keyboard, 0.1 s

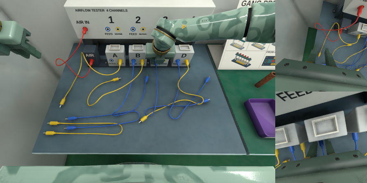R 86 449 433, -1 94 34, 100 1 0, 26. L -337 293 314, 0 94 34, 100 0 -1, 26. Base. Head 0 59. Camera 507, 0 86 51, 100 0 0

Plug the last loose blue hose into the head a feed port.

R> d1 r4 s1
